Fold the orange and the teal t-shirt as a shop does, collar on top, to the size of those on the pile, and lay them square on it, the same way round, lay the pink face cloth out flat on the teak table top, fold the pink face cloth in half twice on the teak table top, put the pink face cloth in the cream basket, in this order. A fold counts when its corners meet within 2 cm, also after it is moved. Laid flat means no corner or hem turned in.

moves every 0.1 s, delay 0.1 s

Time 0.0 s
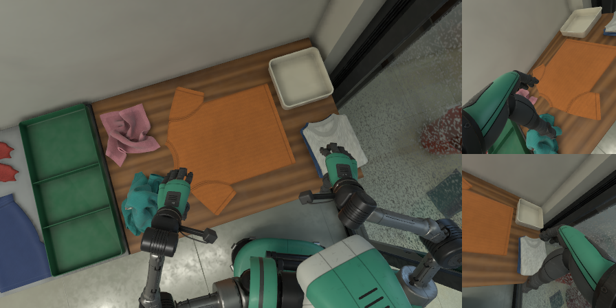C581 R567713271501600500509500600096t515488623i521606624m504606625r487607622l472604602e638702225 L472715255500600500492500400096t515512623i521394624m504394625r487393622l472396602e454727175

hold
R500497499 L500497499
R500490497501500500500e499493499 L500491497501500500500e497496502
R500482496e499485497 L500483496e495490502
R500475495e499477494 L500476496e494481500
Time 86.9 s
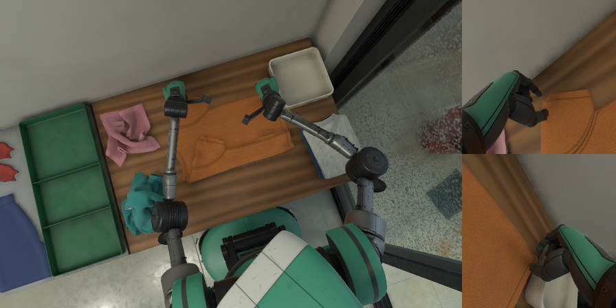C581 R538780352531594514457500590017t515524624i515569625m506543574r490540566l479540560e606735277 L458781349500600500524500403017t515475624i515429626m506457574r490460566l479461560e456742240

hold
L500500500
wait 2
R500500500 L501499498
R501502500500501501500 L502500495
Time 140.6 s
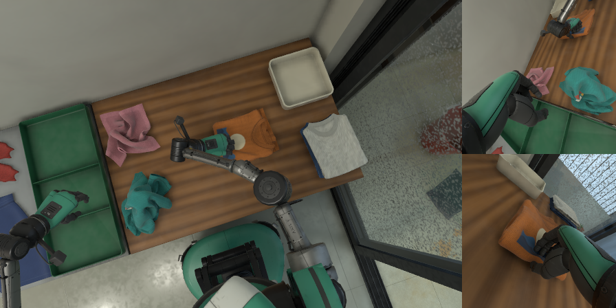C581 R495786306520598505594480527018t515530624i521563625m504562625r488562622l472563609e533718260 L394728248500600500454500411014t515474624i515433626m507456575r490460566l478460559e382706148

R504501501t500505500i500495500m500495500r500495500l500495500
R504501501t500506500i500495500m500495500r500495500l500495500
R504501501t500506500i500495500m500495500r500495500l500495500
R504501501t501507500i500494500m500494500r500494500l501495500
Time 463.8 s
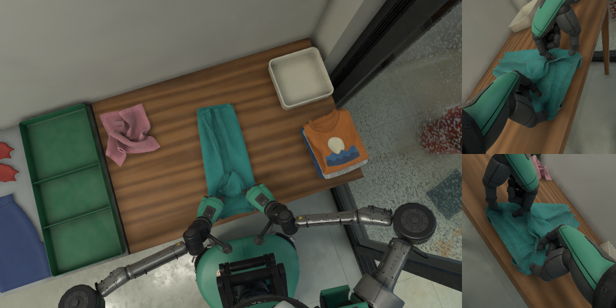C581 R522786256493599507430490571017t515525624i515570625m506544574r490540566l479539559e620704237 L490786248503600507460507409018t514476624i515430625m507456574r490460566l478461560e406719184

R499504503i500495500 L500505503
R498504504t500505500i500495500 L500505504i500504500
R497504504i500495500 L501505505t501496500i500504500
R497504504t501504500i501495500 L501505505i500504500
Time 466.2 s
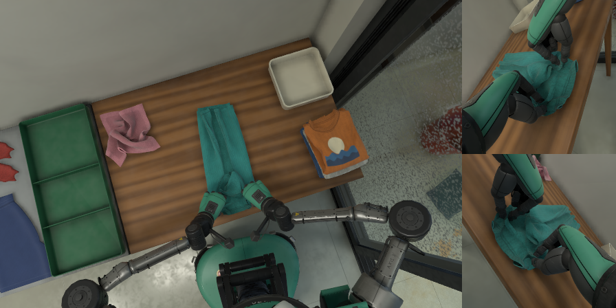C581 R519786258493599507430490571000t515537625i517552626m506544566r491540558l479540553e617704238 L492786252503600507460507409000t515466624i517451625m507456567r490460560l479461554e407719187

R500490502499498499500m500501498l500501499 L498491502m500500497l500499498
R500486502499498499500r499501499l500501499e500484499 L499486502t502478492m500499498r500499498
R500484502499498499500m500501499 L499483502m500499498r500499498l500499499
R500482503r499501499 L499481502l500499499
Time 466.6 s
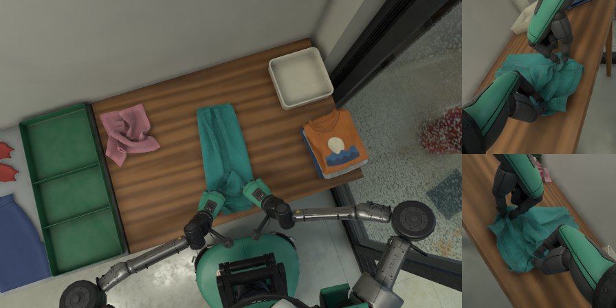C581 R519782259494600506429492570000t515537625i517552626m506545563r490541557l478541551e617701238 L492782253503600507460507409000t515465624i517450625m507456564r490459558l479460552e407718187

R500481503r500502499 L498481503r500499499
R500481504 L498480504r500499499l500499499
R500480504 L498480505
R500481505 L499480505r499499499
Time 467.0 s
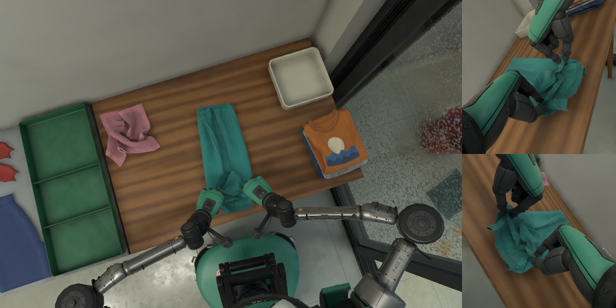C581 R519774261495600505428492569000t515537625i517552626m506545562r490543556l478541551e618695237 L491774254503600507460508409000t515465624i517450625m507455563r490458556l478458551e406715186

R500482505 L499482505e500489502
R500485505 L499484504
R499487504e499489499 L499487503
R499491503 L499490502
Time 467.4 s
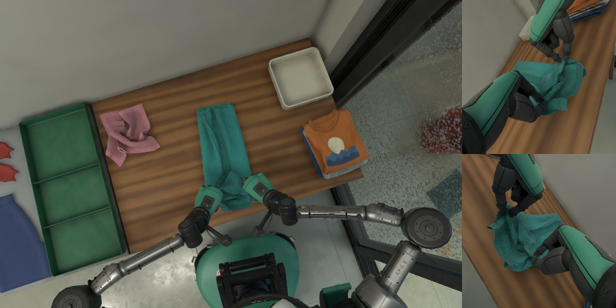C581 R519767263495600505428492569000t515537625i517552626m506545562r490543556l478541551e619692235 L490767256503600507460507409000t515465624i517450625m507455563r489457556l478458551e406711186

L499495502
hold
hold
hold
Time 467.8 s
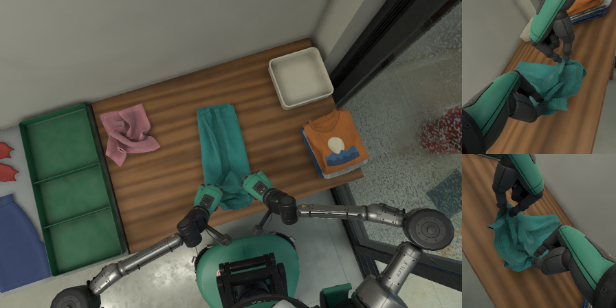C581 R519766263495600505428492569000t515537625i517552626m506545562r490543556l478541551e619689235 L490766257503600507460507409000t515465624i517450625m507455563r489457556l478458551e406709186

hold
R500494502 L500494501
R500489504 L499489504
R500484506 L498484506
R500483507 L498483507
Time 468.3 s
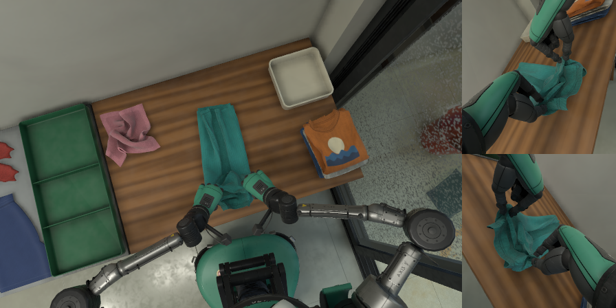C581 R519764264495600506428492569000t515537625i517552626m506545562r490543556l478541551e619688235 L490764257503600507460507409000t515465624i517450625m507455563r489457556l478458551e406709187

R499481508 L498480508
R499479508 L498479508
R499476509499500499500 L497476509
R499474510e497486496 L497475510
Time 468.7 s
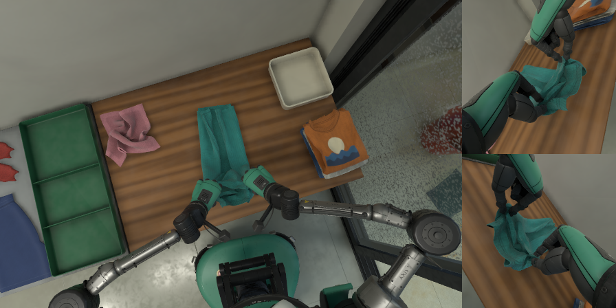C581 R519756267495600505428492569000t515537625i517552626m506545562r490543556l478541551e619685233 L489756260503600507460507409000t515465624i517450625m507455563r489457556l478458551e406706187

R498473511e498486496 L497473511
R498471512e498488496 L496471512
R498469513e498491497 L496469513
R498468514e497490497 L497468514500500501500
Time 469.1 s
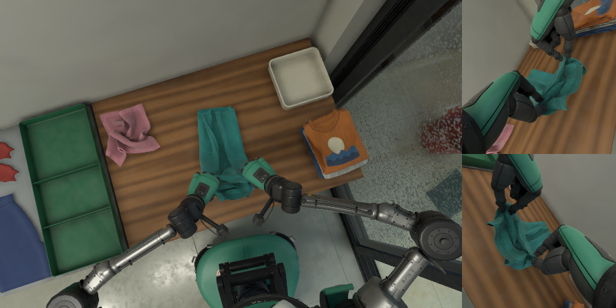C581 R518745271495600505428493569000t515537625i517552626m506545562r490543556l478541551e619680232 L488745264503600507460507409000t515465624i517450625m507455563r489457556l478458551e407702188

R498467515500499500500 L496467516
R497465516 L496465517500501500500
R497465517 L496465518499501500500e508484509
R496464517499500499500 L497464517e510484511
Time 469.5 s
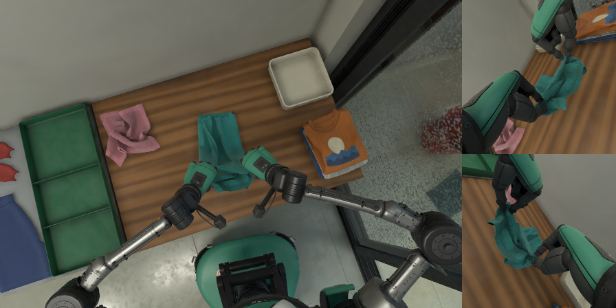C581 R517732277495600505427493568000t515537625i517552626m506545562r490543556l478541551e617677231 L486732271503600506460507409000t515465624i517450625m507455563r489457556l478458551e409698192

R497464515 L497464516e510484510
R497463514 L497464515e510487510
R498463512500499500500 L497462513500501501500
R498463509 L498463510
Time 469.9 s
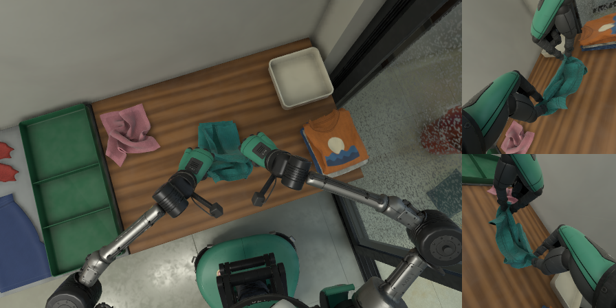C581 R516718284496600504427495569000t515537625i517552626m506545562r490543556l478541551e613673231 L485718277503600505459506409000t515465624i517450625m507455563r489457556l478458551e413691196

R499464507499499499500e489490500 L498464508
R499464506e488488499 L499464507499500501500
R499465506499500499500e487488499 L499465506
R499467505499500499500 L499466506499501501500
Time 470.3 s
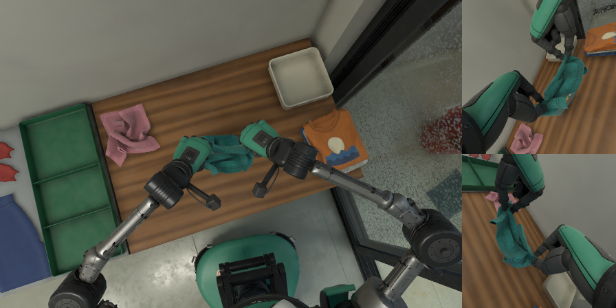C581 R515703287497600503426496568000t515537625i517552626m506545562r490543556l478541551e609670231 L484703281502600504458504409000t515465624i517450625m507455563r489457556l478458551e418686199

R499468504499499499500 L499468506
R499470504 L499469505499501500500
R499471503500500499500 L499472503499500501500
R499473502500500499500 L499473502499500501500
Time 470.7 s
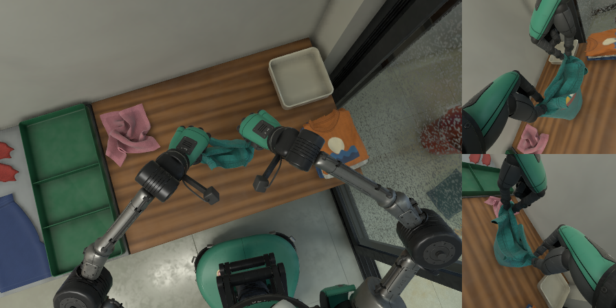C581 R515690289498600501426498567000t515537625i517552626m506545562r490543556l478541551e604666231 L484690283501600502457503410000t515465624i517450625m507455563r489457556l478458551e423681202

R499475501499500499500 L500475502
R499478501e487491498 L500477502
R500481501e489491497 L500480501499500500500e511487501
R500484500500499499500 L500483500
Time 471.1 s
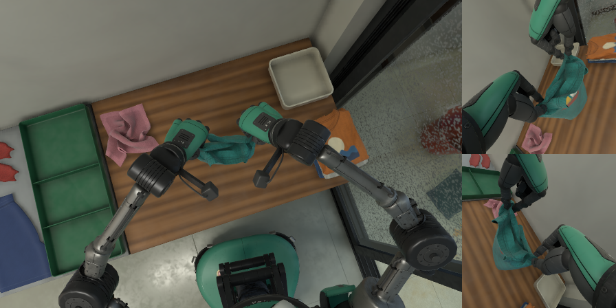C581 R515680290499600501426499567000t515537625i517552626m506545562r490543556l478541551e599663231 L484680284500600501457501410000t515465624i517450625m507455563r489457556l478458551e428676204

R500490500 L500489500
R500495500
hold
hold
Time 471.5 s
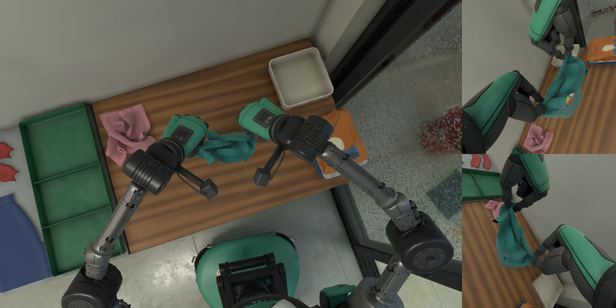C581 R515676290500600500425500566000t515537625i517551626m506545562r490543556l478541551e596662231 L484676284501600500457500410000t515465624i517450625m507455563r489457556l478458551e431673205

hold
hold
hold
hold
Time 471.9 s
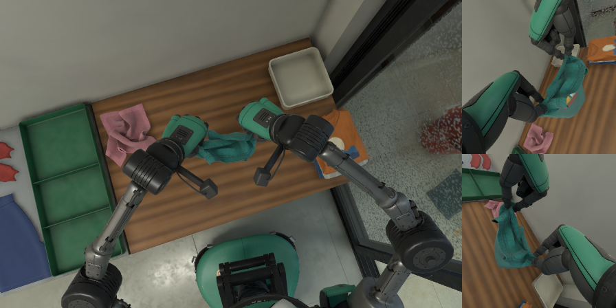C581 R515676290500600501425500566000t515537625i517551626m506545562r490543556l478541551e597662231 L484676284500600500457500410000t515465624i517450625m507455563r489457556l478458551e431673205

hold
hold
hold
hold
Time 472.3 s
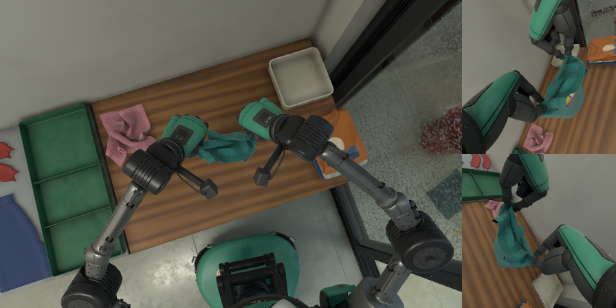C581 R515676290500600501425500566000t515537625i517551626m506545562r490543556l478541551e597662231 L484676284500600500457500410000t515465624i517450625m507455563r489457556l478458551e431673204

hold
hold
hold
hold
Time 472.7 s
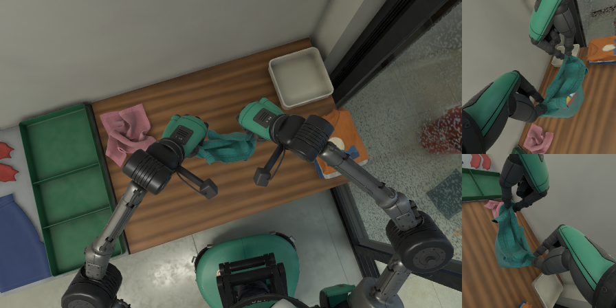C581 R515676290500600501425500566000t515537625i517551626m506545562r490543556l478541551e597662231 L484676284500600500457500410000t515465624i517450625m507455563r489457556l478458551e431673204

hold
hold
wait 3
B503498495
B509494484
